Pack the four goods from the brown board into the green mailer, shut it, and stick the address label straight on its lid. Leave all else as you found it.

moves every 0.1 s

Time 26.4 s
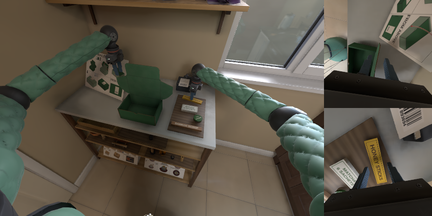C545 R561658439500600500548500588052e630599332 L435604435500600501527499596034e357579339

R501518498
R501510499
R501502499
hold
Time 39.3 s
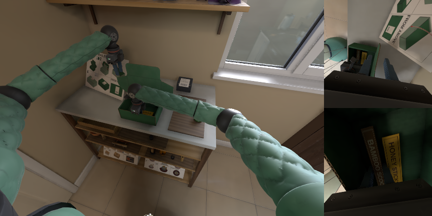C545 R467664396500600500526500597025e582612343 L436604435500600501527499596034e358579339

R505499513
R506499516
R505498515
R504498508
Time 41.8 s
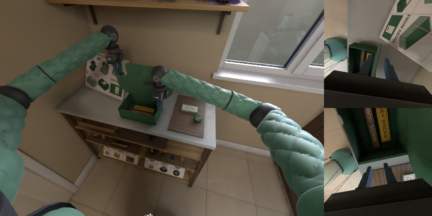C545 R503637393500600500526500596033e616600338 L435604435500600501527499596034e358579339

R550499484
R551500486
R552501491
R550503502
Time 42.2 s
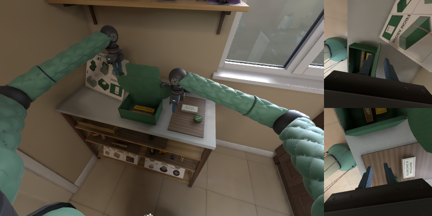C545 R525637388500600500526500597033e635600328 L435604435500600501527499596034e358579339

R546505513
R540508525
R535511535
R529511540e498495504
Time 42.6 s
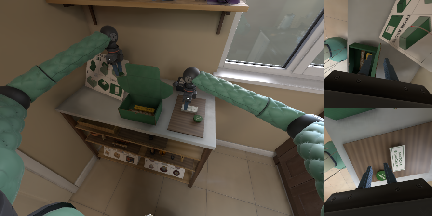C545 R542641399500600500526500597033e643599323 L435604436500600501527499596034e357579339

R527511540
R521508532
R515505523
R508501511
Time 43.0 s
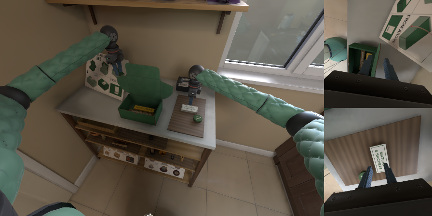C545 R551645413500600499526501597033e642597324 L435604435500600500527500596034e357579339

R503499503
hold
hold
hold
hold
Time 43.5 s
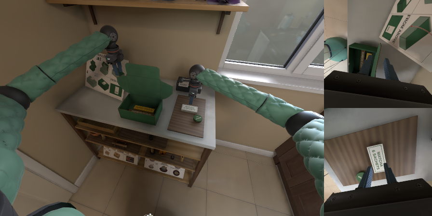C545 R552646414500600500526500597033e642597325 L435604435500600501527499596034e357579339

R500505499500501500539
R500511499
R501517499
R501521500
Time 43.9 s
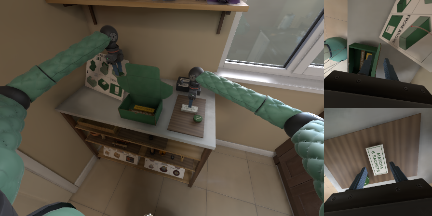C545 R552650414500600499527500596072e641599324 L435604435500600501527499596034e357579339

R500523500
R500522499
R501520499
R501515499
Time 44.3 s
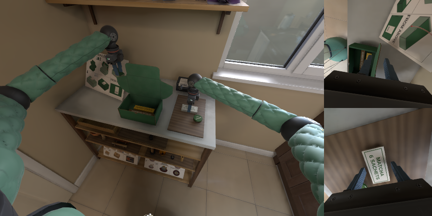C545 R552661415500600499527500596072e640604323 L435604435500600501527499596034e357579339

R501509498
hold
R501498499
hold
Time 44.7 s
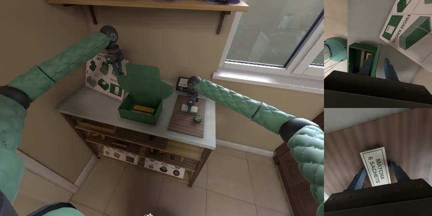C545 R552663415500600500527500596072e639605323 L435604435500600501527499596034e357579339

hold
hold
R500499499501501500495
hold
R501499499500500500500
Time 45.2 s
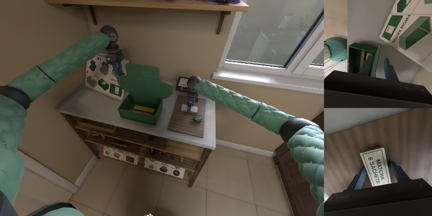C545 R552663415500600500528500596071e639605322 L435604435500600501527499596034e357579339

R501498499
R501498499500500500495
hold
R501499499500500500495
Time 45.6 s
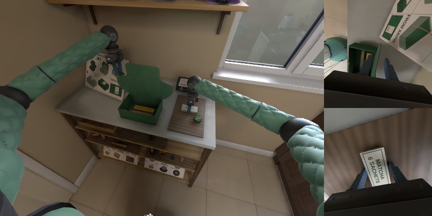C545 R552663415501600500528500596062e639605323 L435604435500600501527499596034e357579339

hold
R500498498500500501495
hold
R501499499
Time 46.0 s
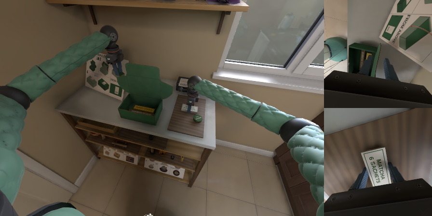C545 R552663414500600500528500596055e639605322 L435604435500600501527499596034e357579339

R501499499500500500495
R501493499e495495506
R501482499
R498468496
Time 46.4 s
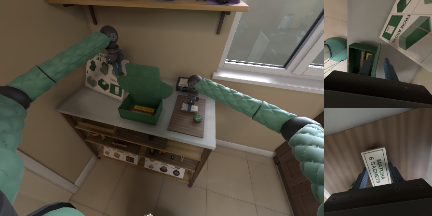C545 R552660415500600500528500596054e640603323 L435605435500600501527499596034e357579339

R494457489500500500505
R489456480
R481467468500499500500
R475477461
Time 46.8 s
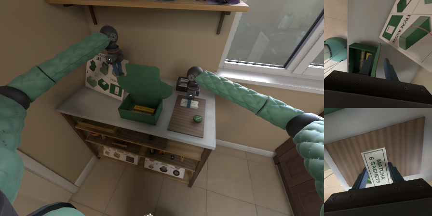C545 R546644406500600501527499596054e642598323 L435604435500600501527499596034e357579339

R471482460
R465487466e486502510
R457490475
R451492488499499500500
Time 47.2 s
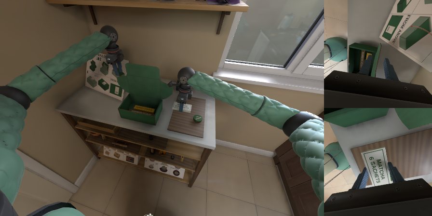C545 R530638392500600501527499596054e638599327 L435604436500600501527499596034e357579339

R450495501
R448497508
R449498512
R451498513
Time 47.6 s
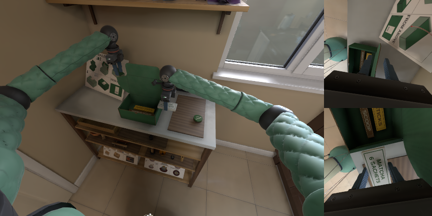C545 R509637395501600499526501596054e619600337 L435605435500600500527500596034e358579339

R450498514
R451498514
R450498514e448495518
R450498514e447494516
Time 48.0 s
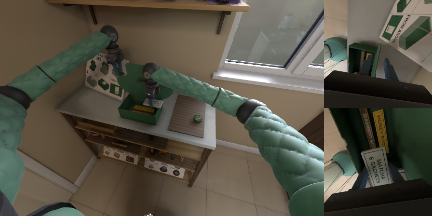C545 R486637401501600499526501596054e598599345 L435604435500600501527499596034e358579339

R450498514e445494514
R453503513
R456509512
R467519509
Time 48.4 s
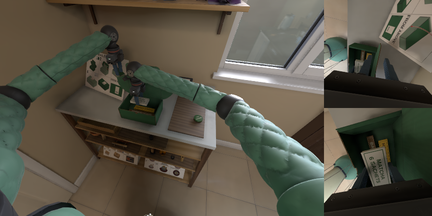C545 R465639407501600499526501596054e577597350 L436604435500600501527499596034e358579339

R485532504
R498538500
R502536499
R502528499
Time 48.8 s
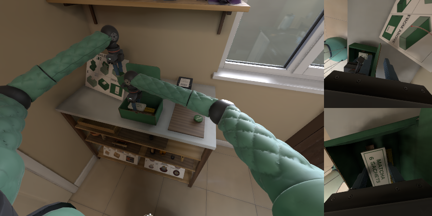C545 R461654409500600500526500596054e572604347 L436604435500600501527499596034e359579339

R501521499
R500512499e492503499
hold
R502499499
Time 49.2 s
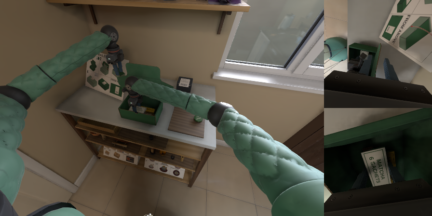C545 R461661409500600500526500597054e572606346 L436604435500600501527499596034e359579339

hold
hold
hold
R500498499500500500522
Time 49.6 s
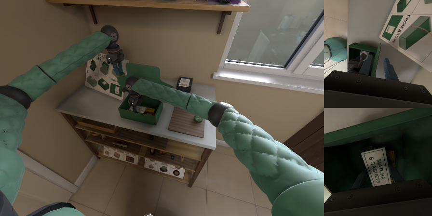C545 R461661409500600500526500597054e572606346 L436604435500600501527499596034e358579339

hold
hold
hold
R501496498
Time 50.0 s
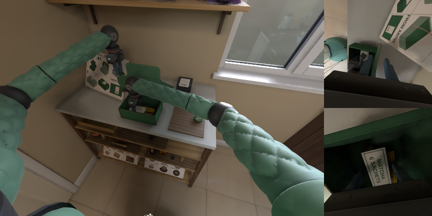C545 R461661409500600500526500597076e572606346 L436604435500600501527499596034e359579339

R501487498
R501476499
R501461499
R503453498
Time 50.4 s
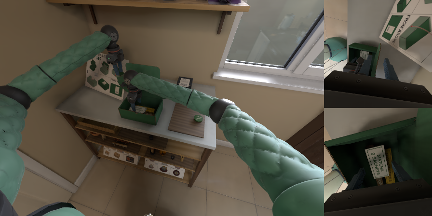C545 R461648409500600500526500597076e572602348 L436604435500600501527499596034e359579339

R515456494
R529466490
R541481487e535496497
R548493485
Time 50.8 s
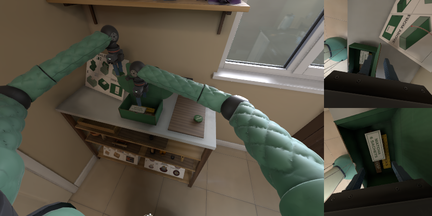C545 R475637405500600500526500597076e585597349 L436604435500600501527499596034e359579339

R552498484
R551500483
R549500483
R551499483
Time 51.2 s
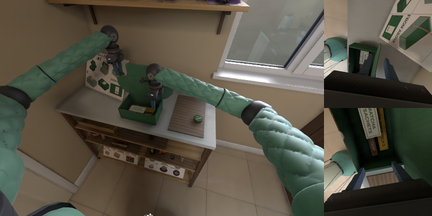C545 R496637398500600500526500597076e606600343 L435604435500600501527499596034e358579339

R551498484e543500483
R550499484
R551499484
R552500484
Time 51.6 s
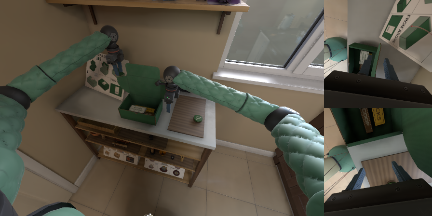C545 R518637392500600500526500597076e626600334 L435604435500600501527499596034e358579339

R551501487
R551503490
R551506493
R551509496
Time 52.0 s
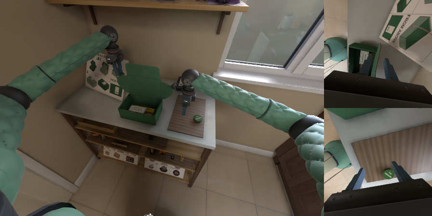C545 R540639389500600500526500596076e644600322 L435604436500600501527499596034e357579339

R551512499e530497476
R549513502
R540511503
R528508502
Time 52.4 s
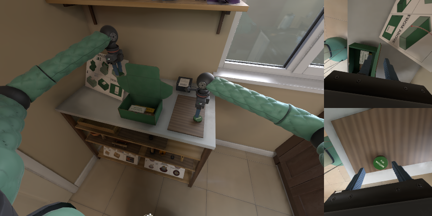C545 R559645390500600500526500597076e656598311 L435604436500600501527499596034e357579339

R515504500
hold
hold
R500504499501500500497
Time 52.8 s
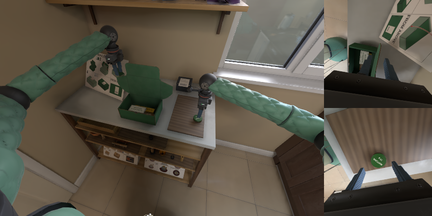C545 R561646390500600500526500597076e658598309 L435604436500600501527499596034e357579339

R501511499
R502518498
R503521498
R502523498
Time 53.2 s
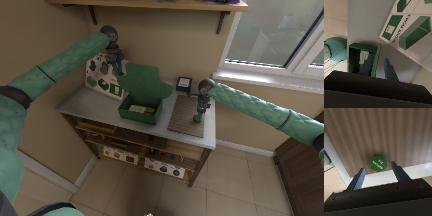C545 R562654390500600500526500597073e658601308 L435604436500600501527499596034e357579339

R501522499
R501519499
R500515499
R500509498
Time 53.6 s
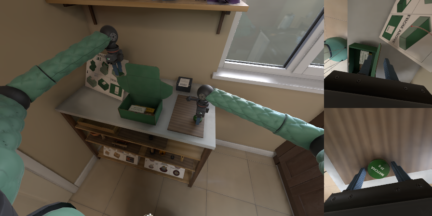C545 R562663390500600500526500597073e657605306 L435604436500600501527499596034e357579339

hold
R501499499500500500500
hold
R501499499500500500495
hold
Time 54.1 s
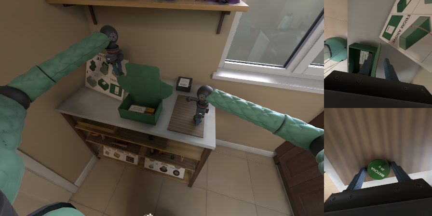C545 R562663390500600500526500597073e657605306 L435604436500600501527499596034e357579339

hold
R500498499500500500495
hold
R501498499500500500495
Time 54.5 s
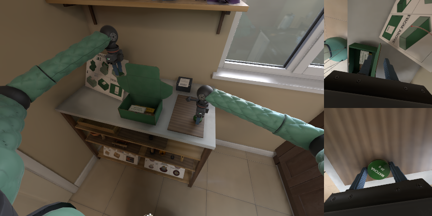C545 R562663390500600500526500596058e657605306 L435604436500600501527499596034e357579339

hold
R501499499500500500495
hold
R500499499500500500495
R500497499
R501488499
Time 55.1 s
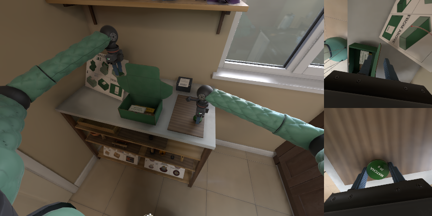C545 R562663390501600500526500596057e657605307 L435604436500600501527499596034e357579339

R500476498e499490507
R494463498e497486511
R485454498e492486517
R471459496e483491523
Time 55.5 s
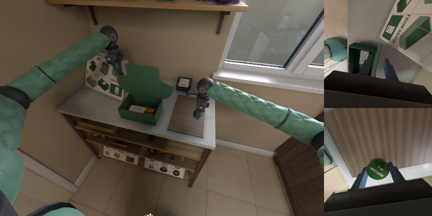C545 R558648390500600500526500597057e656600310 L435604436500600501527499596034e357579339

R460471496
R452478497
R449483499
R450489503
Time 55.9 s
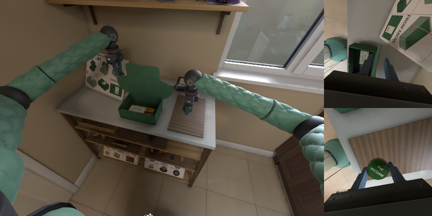C545 R539639389501600500526500596057e645599322 L435605436500600500527500596034e357579339

R448492506
R450495510
R449496512501500501500
R451497513e453499526
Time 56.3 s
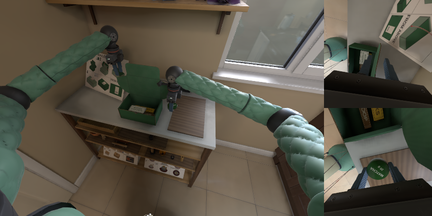C545 R516637393501600500526500596057e626600333 L435604435500600500527499596034e358579339

R450498514
R451498515
R451499514
R454505513
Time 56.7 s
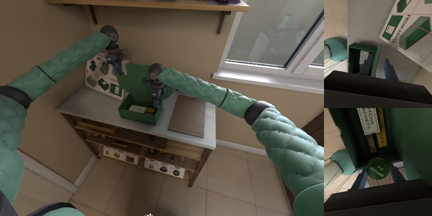C545 R494637400500600500526500596057e606599343 L435604435500600500527500596034e358579339

R459514511
R477526506
R492536502
R501537500e492516495
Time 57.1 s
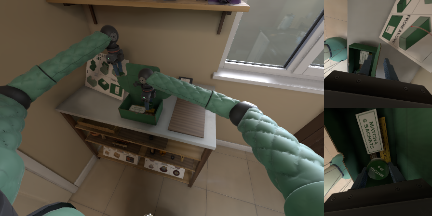C545 R483648403500600500526500596057e595604344 L436604435500600500527499596034e359579339

R502533499e493513496
R501524499
R500518498
R500508498
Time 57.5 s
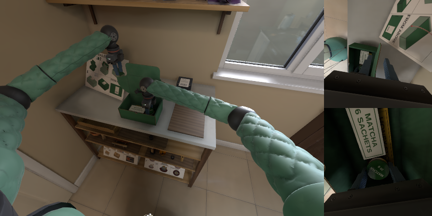C545 R482660403500600500526500596057e593608342 L435604435500600501527499596034e358579339

hold
hold
hold
R501499499500500500513
hold
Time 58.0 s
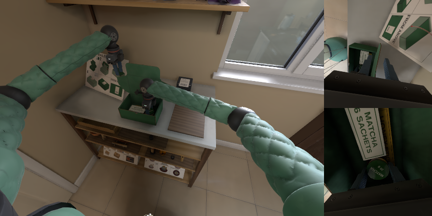C545 R482661403500600500526500596065e594609342 L436604435500600501527499596034e358579339

hold
hold
R501492499
R501482499
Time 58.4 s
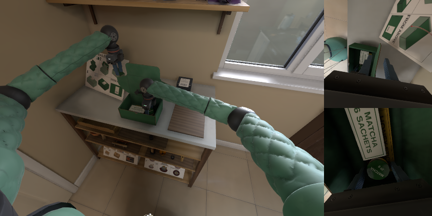C545 R482660403500600500526500596070e594608342 L436604435500600501527499596034e358579339

R501469499
R501456498
R504451497
R510451496e504478508
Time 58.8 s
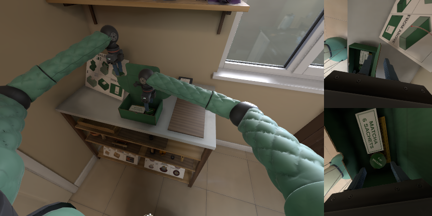C545 R483644403500600500526500596070e595602345 L436604435500600501527499596034e358579339

R518452493
R527458490e520481501
R533461488e530469501
R534463487e532464501
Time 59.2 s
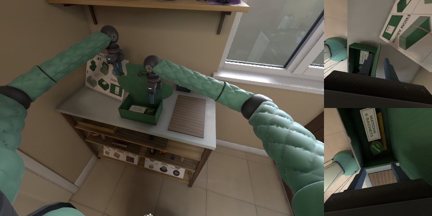C545 R493625399500600501526499596070e606591346 L436605435500600501527499596034e358579339

R535463490e533457500
R535463495e528463498
R533466508e519476497
R527476525e506486500
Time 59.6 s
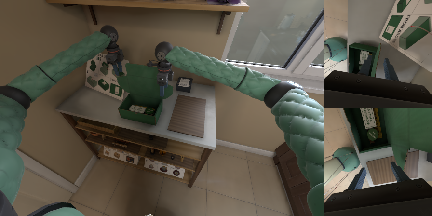C545 R508610399500600501526499596070e620575344 L435604435500600501527499596034e358579339

R520484534
R513490533
R508495525
R505496513
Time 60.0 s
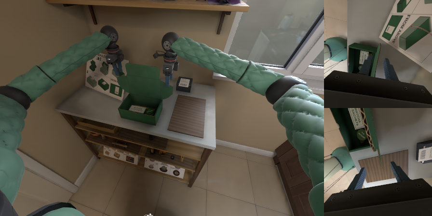C545 R514606413500600499526500596070e619572345 L435605435500600500527500596034e358579339

R503496504
hold
hold
R501499499
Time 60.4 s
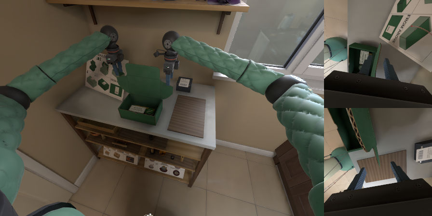C545 R514605414500600500526500596070e619571345 L435604435500600501527499596034e357579339

hold
R501504499500500500464 L500503499
R501511498 L500512500
R500517498 L499517500
